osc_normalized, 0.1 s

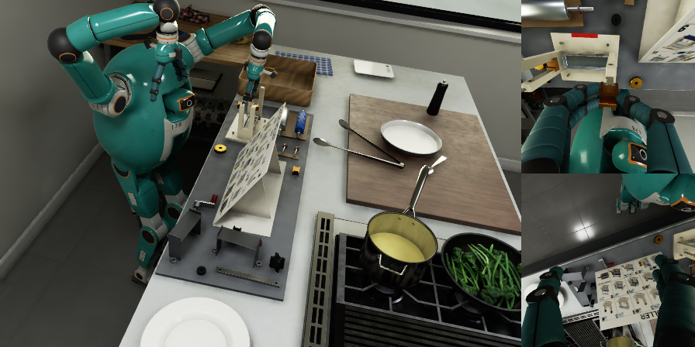R 277 -265 405, 0 0 -100, 0 100 0, 126, tips 0 -75 146, 12 74 147, -12 74 147. L 364 130 229, -13 2 -99, 23 -97 -5, 20, tips 0 19 145, 12 -18 146, -12 -18 146. Base. Camera 1018 -1273 1078, -29 73 -62, 89 45 10

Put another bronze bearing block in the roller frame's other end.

[0.000, 0.000, 0.000, 0.000, 0.000, 0.000, -1.00, 0.000, 0.000, 0.000, 0.000, 0.000, 0.000, 0.000, 0.000, 0.000, 0.000, 0.000, -0.019, 0.000, 0.000, 0.014, 0.92, 0.000, 0.000, 0.000, 0.000, 0.000, 0.000, 0.000, 0.000, 0.000, 0.000, 0.000, 0.000]
